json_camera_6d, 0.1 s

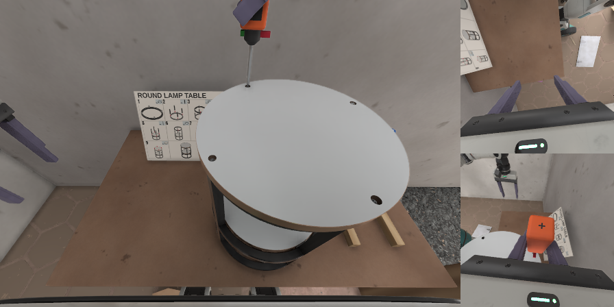R 24 -233 280, -70 37 62, 16 -76 63, 41. L -421 48 368, 0 65 76, -4 76 -65, 90. Base. Head 0 50. Camera 1244, 0 -64 -76
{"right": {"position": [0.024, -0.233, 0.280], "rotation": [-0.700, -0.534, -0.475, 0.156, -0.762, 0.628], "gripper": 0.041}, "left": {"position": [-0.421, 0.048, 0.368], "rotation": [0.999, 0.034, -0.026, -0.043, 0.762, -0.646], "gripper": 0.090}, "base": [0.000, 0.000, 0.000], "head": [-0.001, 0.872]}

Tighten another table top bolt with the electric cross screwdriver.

{"right": {"position": [0.023, -0.228, 0.287], "rotation": [-0.704, -0.537, -0.465, 0.154, -0.755, 0.638], "gripper": 0.032}, "left": {"position": [-0.421, 0.048, 0.369], "rotation": [0.999, 0.034, -0.026, -0.043, 0.761, -0.647], "gripper": 0.090}, "base": [0.000, 0.000, 0.000], "head": [0.000, 0.872]}
